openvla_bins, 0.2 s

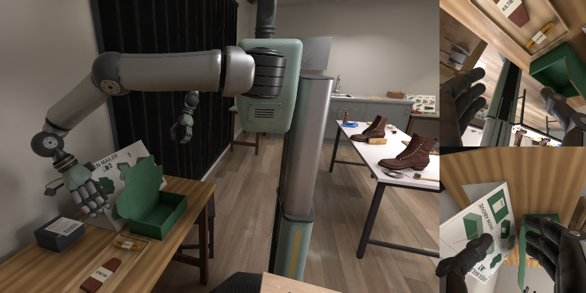R -228 -39 1247, -31 95 3, 91 31 -27, 43, tips 0 -37 145, 23 24 146, 0 24 146, -23 24 146. L -383 181 724, 47 81 35, -34 -20 92, 74, tips 0 47 145, 23 -45 147, 0 -45 147, -23 -45 147. Base. Camera 688, 1 -93 -36

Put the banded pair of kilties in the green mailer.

128 128 128 128 128 128 58 128 134 128 128 126 128 128 126 128 128 126 128 121 165 124 117 99 130 151 128 128 128 128 128 128 128 128 128 128 128 128 128 128 128
